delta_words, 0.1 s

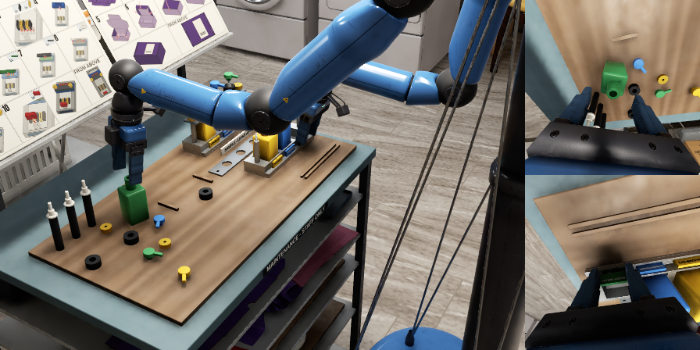R 92 889 1595, -20 97 13, -53 0 -85, 45. L -328 798 1282, -12 99 -9, 59 0 -81, 70. Base. Camera 941, -2 54 84, 100 3 0

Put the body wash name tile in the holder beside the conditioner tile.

R down 5 near 1 tipaway 0 close 6 L right 0 B500500500
